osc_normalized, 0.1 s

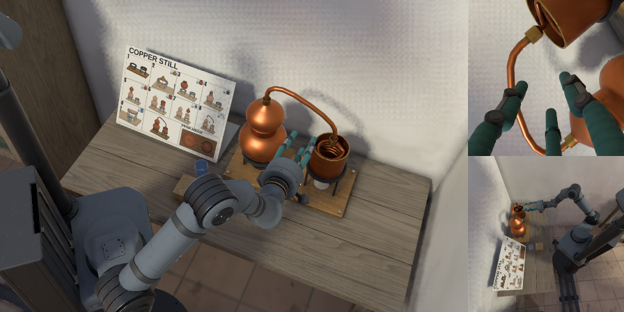R 627 165 1016, 66 72 -21, -9 -21 -97, 52. Base. Camera 171 -600 2121, 18 57 -80, 95 -30 1

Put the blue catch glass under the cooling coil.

[-0.071, 0.022, -0.048, 0.002, 0.113, -0.023, -0.10, 0.000, 0.000, 0.000]
